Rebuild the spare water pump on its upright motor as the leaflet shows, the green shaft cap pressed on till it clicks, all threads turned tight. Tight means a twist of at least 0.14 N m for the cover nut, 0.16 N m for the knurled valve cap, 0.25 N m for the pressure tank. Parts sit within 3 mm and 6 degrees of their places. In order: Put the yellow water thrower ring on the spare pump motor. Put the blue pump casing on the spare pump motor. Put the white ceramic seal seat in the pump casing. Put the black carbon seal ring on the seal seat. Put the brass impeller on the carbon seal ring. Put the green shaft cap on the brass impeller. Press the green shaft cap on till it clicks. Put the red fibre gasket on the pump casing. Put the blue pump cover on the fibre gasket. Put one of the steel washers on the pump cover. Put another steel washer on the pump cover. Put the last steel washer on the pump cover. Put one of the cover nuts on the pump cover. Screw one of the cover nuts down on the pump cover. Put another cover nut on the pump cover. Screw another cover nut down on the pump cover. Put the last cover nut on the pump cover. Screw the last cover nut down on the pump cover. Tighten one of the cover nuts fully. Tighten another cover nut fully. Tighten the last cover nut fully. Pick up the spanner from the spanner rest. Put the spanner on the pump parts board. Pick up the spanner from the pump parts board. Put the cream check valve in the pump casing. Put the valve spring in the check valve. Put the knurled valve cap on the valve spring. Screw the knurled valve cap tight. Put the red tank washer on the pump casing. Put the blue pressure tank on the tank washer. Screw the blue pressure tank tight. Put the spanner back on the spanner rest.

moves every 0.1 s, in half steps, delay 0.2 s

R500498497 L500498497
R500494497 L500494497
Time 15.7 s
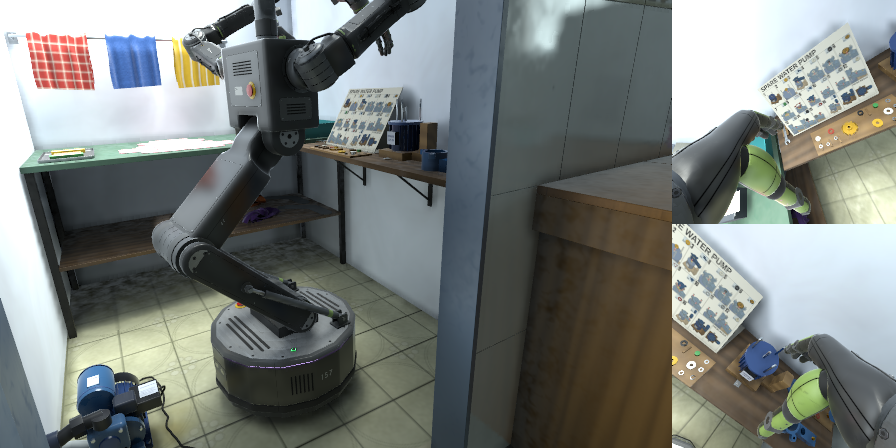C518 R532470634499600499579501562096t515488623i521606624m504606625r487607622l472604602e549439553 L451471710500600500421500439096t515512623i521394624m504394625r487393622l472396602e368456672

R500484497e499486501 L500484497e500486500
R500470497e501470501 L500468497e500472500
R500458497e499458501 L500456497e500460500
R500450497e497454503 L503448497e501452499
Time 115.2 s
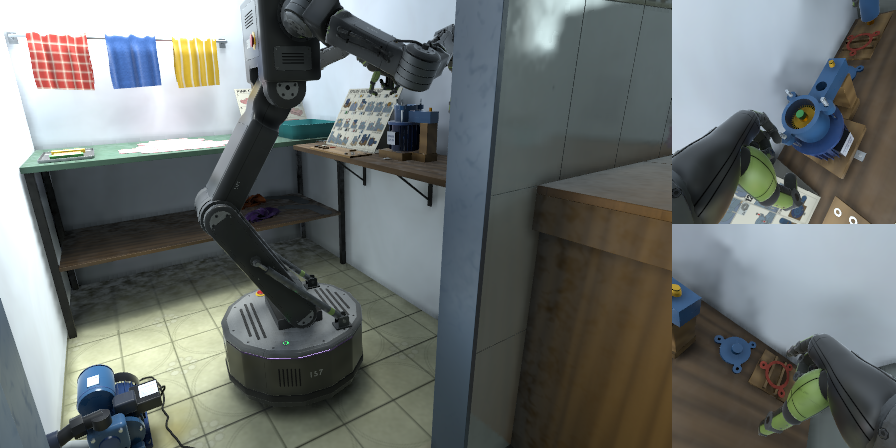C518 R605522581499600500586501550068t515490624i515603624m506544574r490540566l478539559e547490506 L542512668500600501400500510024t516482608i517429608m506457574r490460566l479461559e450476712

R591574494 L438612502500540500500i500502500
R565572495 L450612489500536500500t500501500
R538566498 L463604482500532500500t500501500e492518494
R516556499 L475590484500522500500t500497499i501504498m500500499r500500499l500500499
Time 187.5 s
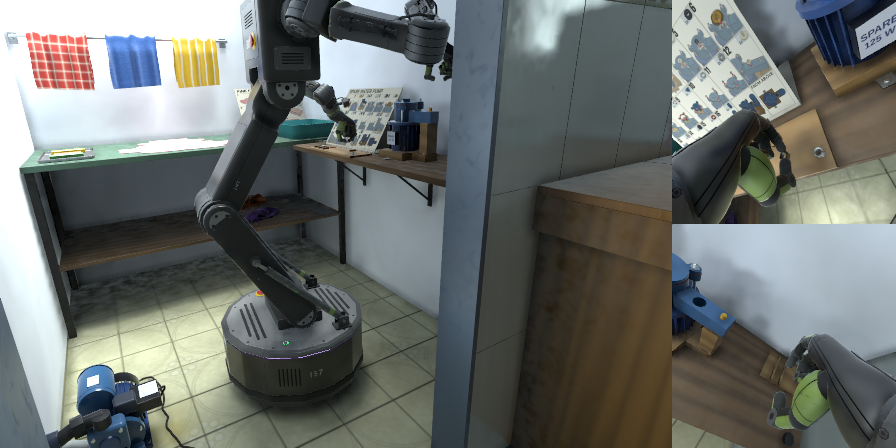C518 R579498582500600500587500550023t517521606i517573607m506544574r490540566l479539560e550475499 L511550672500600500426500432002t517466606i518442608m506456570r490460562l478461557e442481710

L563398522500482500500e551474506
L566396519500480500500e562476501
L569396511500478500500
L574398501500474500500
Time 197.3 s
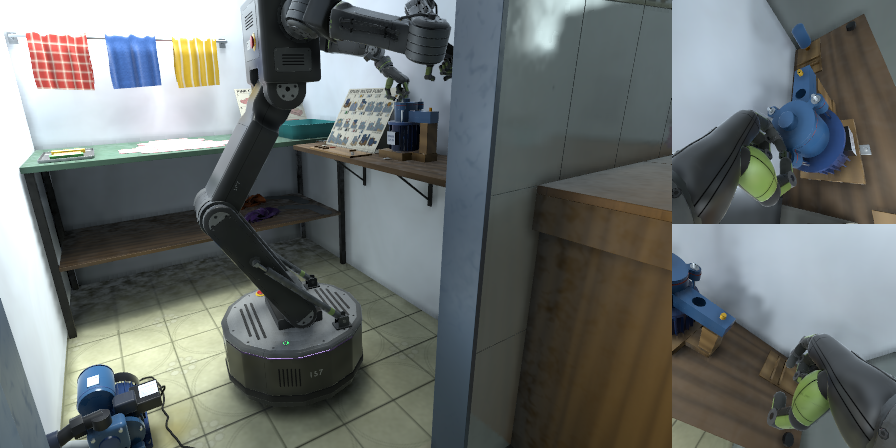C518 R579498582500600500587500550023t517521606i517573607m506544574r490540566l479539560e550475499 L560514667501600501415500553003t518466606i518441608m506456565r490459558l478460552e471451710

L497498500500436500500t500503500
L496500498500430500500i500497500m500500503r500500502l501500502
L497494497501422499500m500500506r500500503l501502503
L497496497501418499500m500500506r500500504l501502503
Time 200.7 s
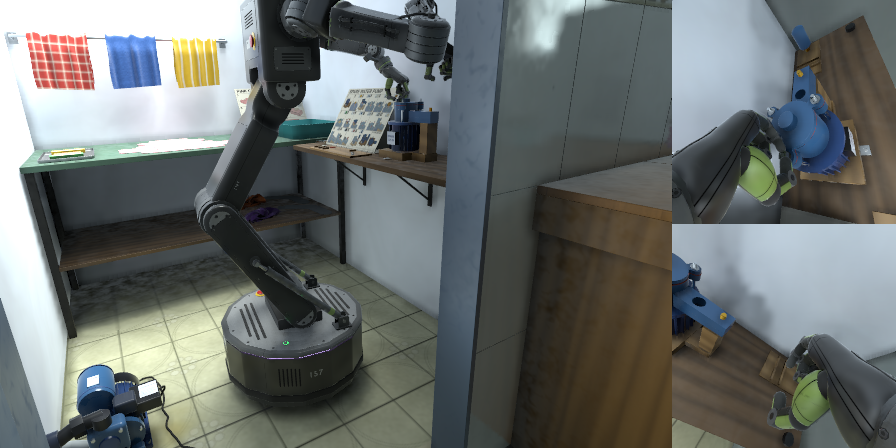C518 R579498582500600500587500550023t517521606i517573607m506544574r490540566l479539560e550475498 L560514667501600500415501552002t519465606i518441607m507455563r489457556l478458550e472447709

L496498498500434500500
L496496498500428500500t499501500i499498500m500501504r500500502l501502503
L499496499501424499500t499500500m500501506r501502506l500501503
L499498499501416499500t499500500m500500506r500501505l501502506
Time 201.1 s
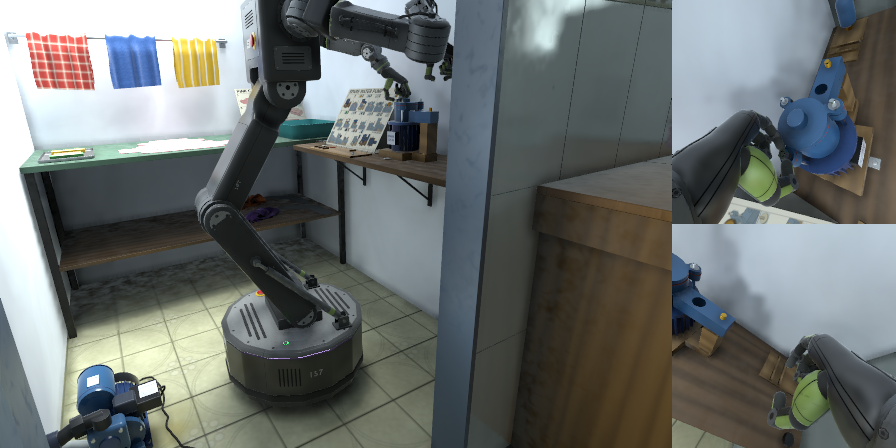C518 R579498582500600500587500550023t517521606i517573607m506544574r490540566l479539560e550475498 L559514667499600500400499503009t519470606i518438607m507455564r489457556l478458551e473445709

L497496497500402500500i500499500m500500506l500501504e564506467
L497496497500388500500m500501505r500502503
L497496497501382499500m500501504r500502504l500500502e588506443
L496498496501380501500t500495500i501504501m500500503r500501504l501501503
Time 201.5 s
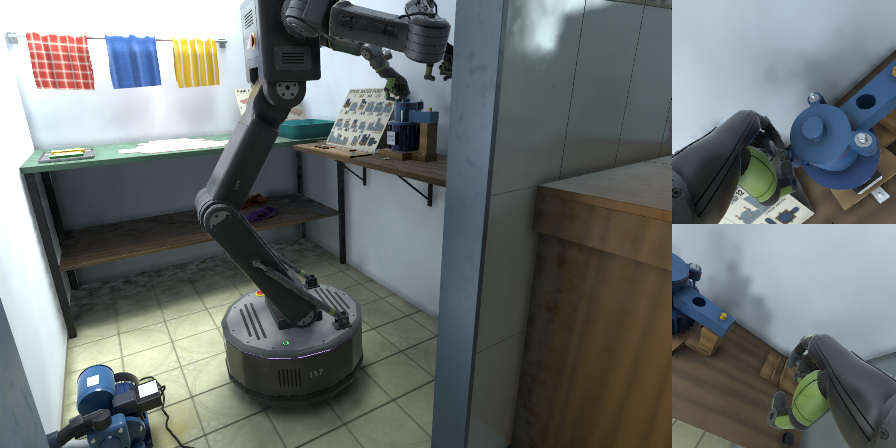C518 R579498582500600500587500550023t517521606i517573607m506544574r490540566l479539560e550474498 L559514667500600499415499447009t518470606i518436607m507456571r490459561l478460556e484447703

L496498496501380501500e582514429
Re501506501 L496500496501394501500t500497500i500505500e568498432
L497498497501438501500t500501499i500500499
L496496498500490503500t500499498i500502498m500500498r500499499l500499499
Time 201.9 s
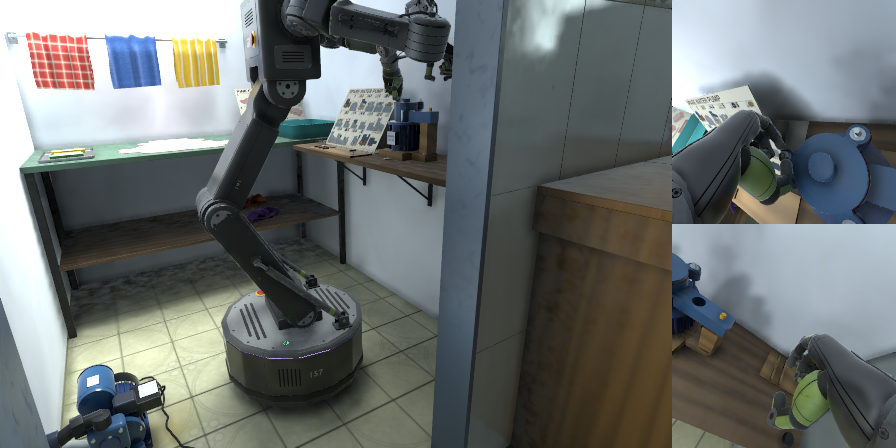C518 R580498582500600500587500550023t517521606i517573607m506544574r490540566l479539560e550474498 L559514666501600500486500401004t518467607i519439608m507456574r490460566l479461559e500448689

L497496503499552501500t501496497i501505497m500500497r500500497l501500497e476480524
L497500505500598500500t501494498i501506497m500500497l501500497
L496500504500616500500t500493498i501507497m500500497r500500497l501499497
L497500503499618501500i501506498m500500497r500500497l501499497
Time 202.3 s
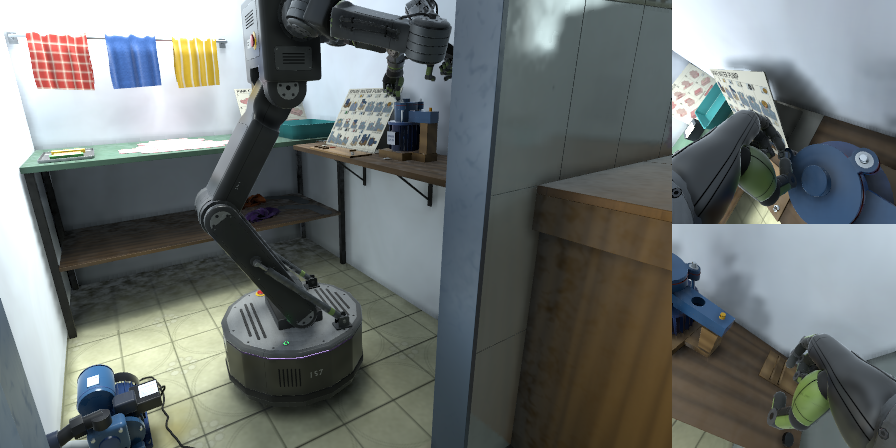C518 R580498582500600500587500550023t517521606i517573607m506544574r490540566l479539560e550475498 L560514666500600500477500403003t518466605i518441607m507456572r490460564l479461557e496445693

L498500504499618501500m500500497
L498502504500614500500m500500497r500500497l500500498
L498502504500600497500t501492496i501506497m500500497r500499497l500500498e433498536
L498502504499586499500
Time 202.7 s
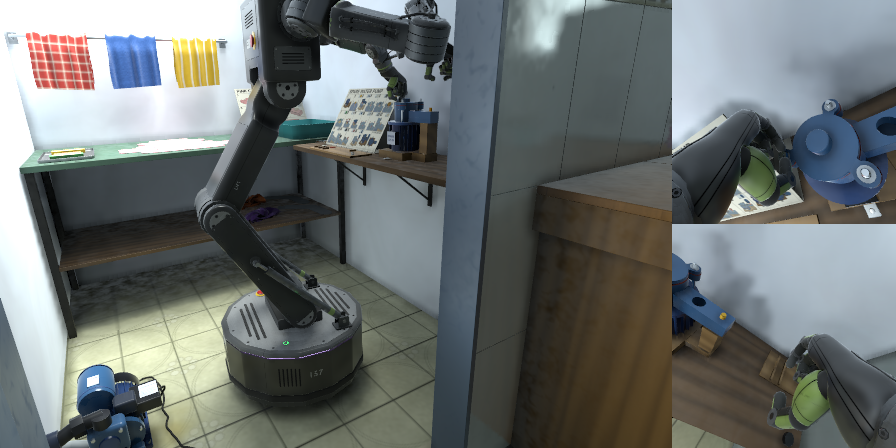C518 R579498582500600500587500550023t517521606i517573607m506544574r490540566l479539560e550475498 L559514666499600500411499454002t517466606i519441607m507456569r490460561l479460554e479445706

L500502506499578501500m500500497r500499498l500499498
L501502504500570500500
L501502504499564499500
L501502504499562499500t500493497m500499498r500499499l500499499
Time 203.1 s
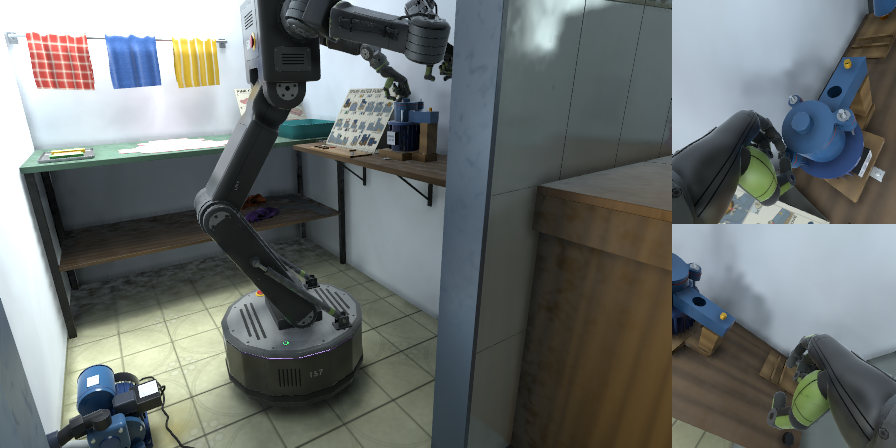C518 R579498582500600500587500550023t517521606i517573607m506544574r490540566l479539560e550475498 L559514666499600500401499516002t518465606i518441607m507456565r490459558l479460552e472444709

L501502504499552499500t500496498i501504498m500500499
L501502504499530499500t500499500i500501500m500500501r500500501l500500501
L500500503497500500500t500502500i500498500r500501501l500501501
L500500503499466501500t499505502i499496500m500500501
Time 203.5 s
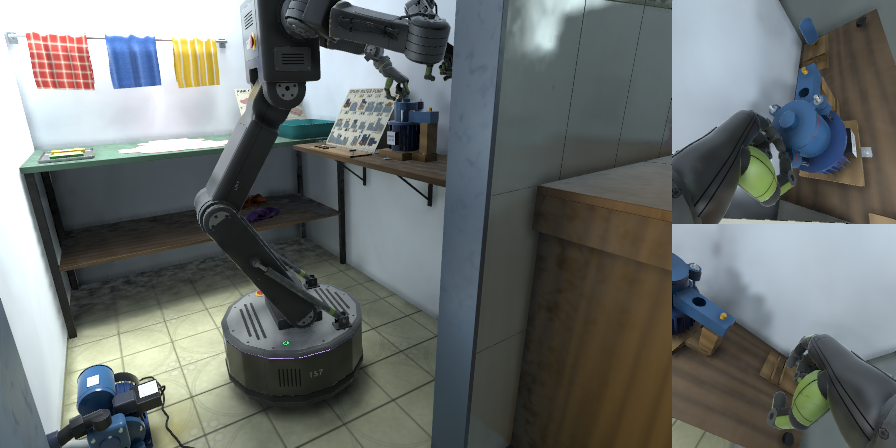C518 R579498582500600500587500550023t517521606i517573607m506544574r490540566l479539560e550475499 L560514666500600500415500553002t518465606i519441607m507455563r490458557l478458551e472447709

L496500501500446500500e497482500
L496498498500438500500t500502500
L496498498500432500500t500501499i500498500m500501504r500500503l501501502
L497496497501426499500m500500506r500500504l501502503
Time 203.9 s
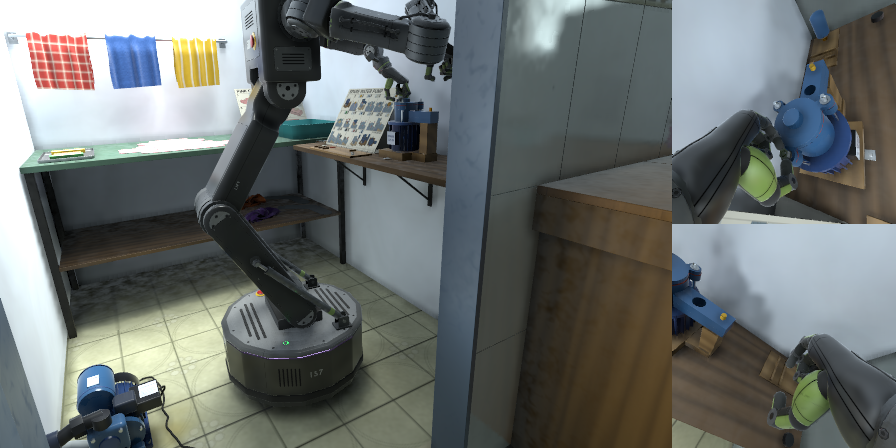C518 R580498583500600500587500550023t517521606i517573607m506544574r490540566l479539560e550475498 L560515667500600500404500530008t518470607i518438607m507456565r490459558l478459552e472445709

L499496499501422499500i500499501m500501507l501501505
L499496499500410500500m499500505r500500502
L497498497500394500500m499500504r500500502l500500502
L497496497500384500500r500500502l500500502e585506448
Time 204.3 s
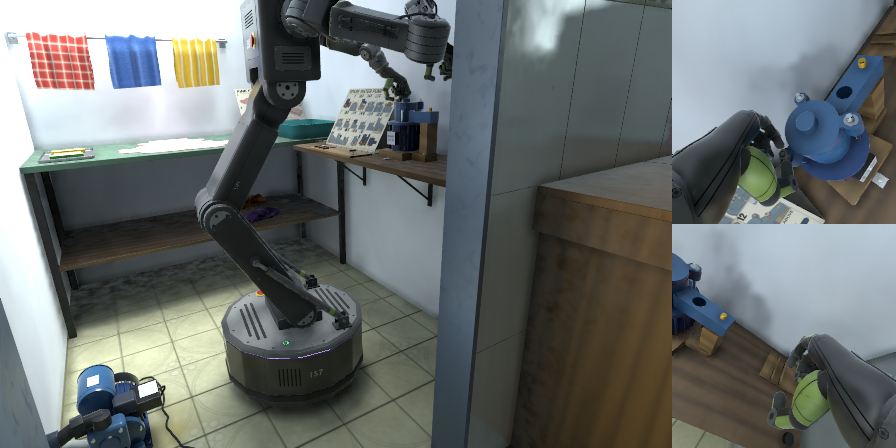C518 R579498582500600500587500550023t517521606i517573607m506544574r490540566l479539560e550475498 L559514667500600500403500475009t518470606i518436608m507457571r490459562l479461556e478446706

L496498496500382500500t500499501i500501500r500500504l500500503
L496498496501382501500t499495501i500505500l500500502e587512430
L496498496501382501500
L496498496501410501500t500497500i501505500e557502441
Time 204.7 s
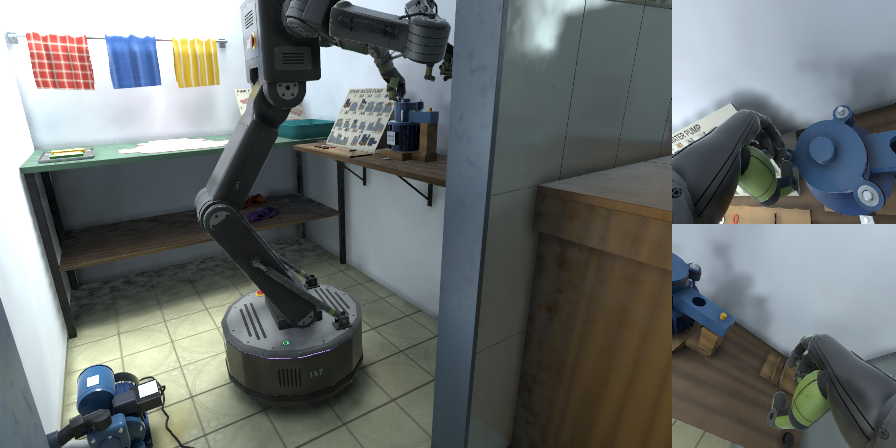C518 R580498582500600500587500550023t517521606i517573607m506544574r490540566l479539560e550475498 L559514667501600499454500411008t518470606i518436608m506457574r490460565l479461559e495448695

L495500497500454503500t500500498i500501498r500500499
L496498501500516503500t501498497i501503497m500500497r500500497l500500498e496484504
L497498503499574501500t501495496i501505496l501500497
L498498504500608500500m500500497r500500497
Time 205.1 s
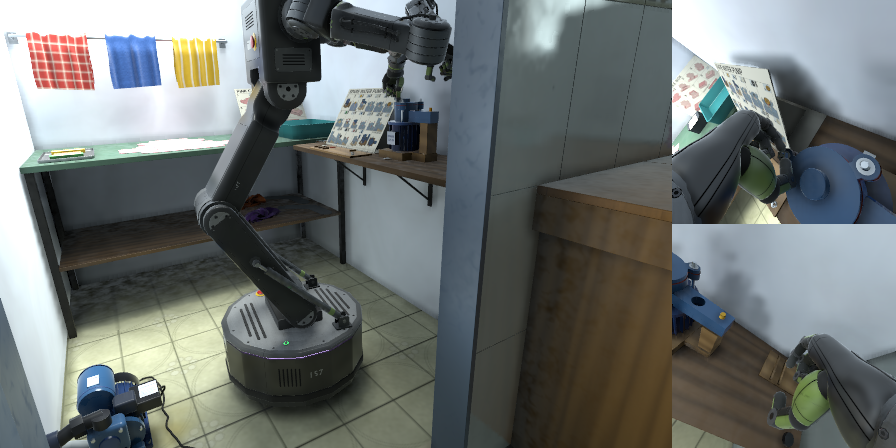C518 R580498582500600500587500550023t517521606i517573607m506544574r490540566l479539560e550475498 L559514666500600500502500400003t517467606i518440608m506456574r490460566l479461559e501447689

L496502504500618500500t501493498i501506498m500500497r500500497l501499497
L498500504500618500500m500500497
L498502504500618500500t500493498m500500497r499500497l500500498e412496557
L498502504500610500500t500493497i501506498m500500497r499500497l500500498
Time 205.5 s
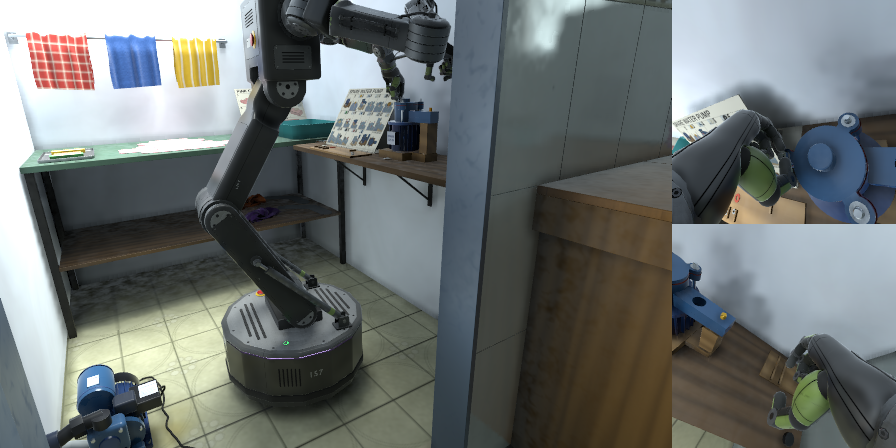C518 R579498582500600500587500550023t517521606i517573607m506544574r490540566l479539560e550474498 L559514666500600500432500427002t518466605i519441606m506456570r491460562l479460556e486445702

L498502504500594500500m500500497l500500498
L498504504499582501500m500500497r500499497l500499498
L498504504497574500500e478494509
L501502504499568499500m501499498l500499498
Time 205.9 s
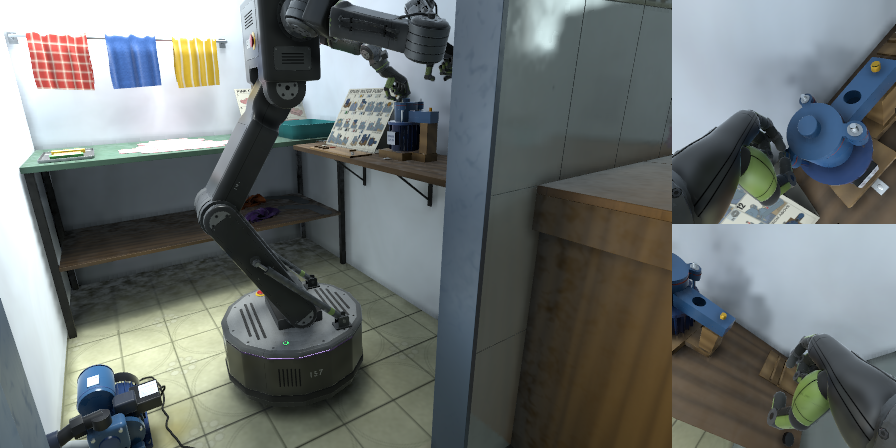C518 R579498582500600500587500550023t517521606i517573607m506544574r490540566l479539560e550475498 L559514666499600501400499501002t518465605i519441607m506456566r490460558l479460553e474444708

L501502504499562499500
L501502504499560499500m500499498r500499499l500499499
L501502504499542499500
hold
